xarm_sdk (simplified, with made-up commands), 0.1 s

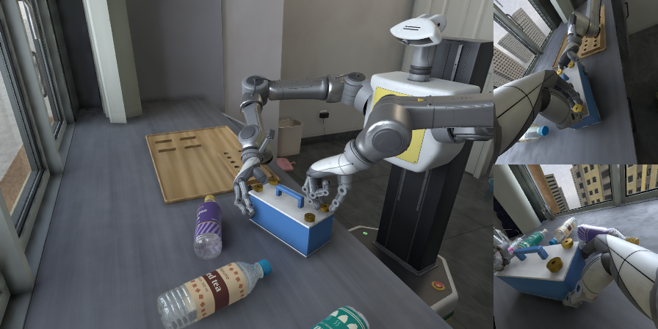R 673 62 40, -16 80 -58, 98 20 0, 85, tips 10 0 134, 26 105 137, 8 98 136, -11 46 60. L 609 222 110, 0 1 -100, -40 92 1, 15, tips 16 -35 134, 26 -65 135, 7 -68 135, -11 -46 60. Base. Camera 1076 702 521, -43 -79 -43, -88 48 0
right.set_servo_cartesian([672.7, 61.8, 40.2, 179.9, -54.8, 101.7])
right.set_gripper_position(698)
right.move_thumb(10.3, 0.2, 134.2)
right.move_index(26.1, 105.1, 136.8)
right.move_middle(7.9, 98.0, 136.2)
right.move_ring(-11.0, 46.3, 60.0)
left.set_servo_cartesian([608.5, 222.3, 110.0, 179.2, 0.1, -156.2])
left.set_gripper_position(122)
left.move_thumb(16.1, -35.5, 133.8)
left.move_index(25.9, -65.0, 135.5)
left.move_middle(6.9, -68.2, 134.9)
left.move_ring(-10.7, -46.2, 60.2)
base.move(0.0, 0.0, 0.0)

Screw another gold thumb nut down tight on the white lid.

right.set_servo_cartesian([672.9, 61.6, 40.4, 179.7, -54.9, 102.0])
right.set_gripper_position(572)
right.move_thumb(4.2, 31.7, 133.1)
right.move_index(25.3, 99.6, 138.1)
right.move_middle(7.5, 78.4, 133.6)
right.move_ring(-11.0, 46.4, 60.1)
left.set_servo_cartesian([611.9, 223.1, 109.9, 179.7, -0.2, -182.3])
left.set_gripper_position(0)
left.move_thumb(16.1, -50.4, 128.8)
left.move_index(24.5, -56.2, 133.1)
left.move_middle(6.6, -61.9, 132.6)
left.move_ring(-10.7, -46.0, 60.0)
base.move(0.1, 0.0, 0.0)
